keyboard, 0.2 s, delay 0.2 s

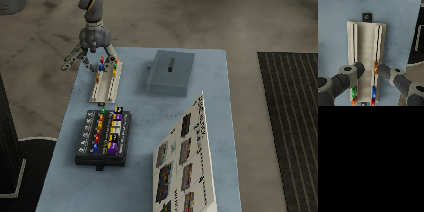R -231 1061 1507, 0 100 0, -100 0 4, 21, tips 0 -23 176, 30 125 157, 0 21 178, -30 122 160. Camera 2027, 0 64 77, 100 0 0

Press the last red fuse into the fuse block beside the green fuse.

> a2 w46 e1 x1
